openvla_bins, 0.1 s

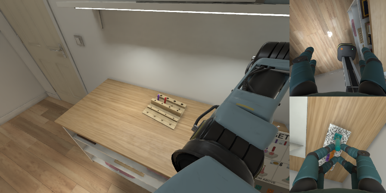R 567 98 632, 0 75 66, 1 -66 75, 9, tips 18 -13 131, 19 13 131, -19 5 130, -19 -7 130. L -477 167 254, 0 75 66, 70 -47 54, 112, tips 19 66 131, 19 -66 131, -19 -66 131, -19 66 131. Base. Head -46 41. Camera 634, 0 -75 -66

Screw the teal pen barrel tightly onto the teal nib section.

127 130 126 128 159 155 0 128 126 129 128 132 130 128 131 130 128 125 130 128 128 128 128 128 128 255 128 128 128 128 128 128 128 128 128 128 128 128 128 128 128 128 128
